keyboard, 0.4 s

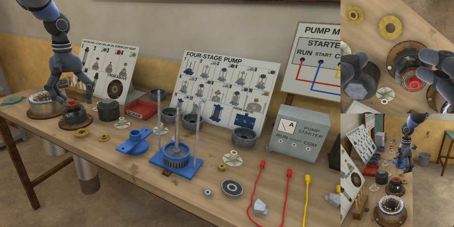R -362 345 742, 1 100 -1, -100 1 -3, 74, tips 0 -56 177, 15 40 169, -15 40 170. Camera 486, 1 48 88, 100 -2 0

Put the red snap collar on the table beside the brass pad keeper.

> a27 f3 w44 e18 x28 thumb 0 15 -16 index 0 -7 -3 middle 0 -8 -4
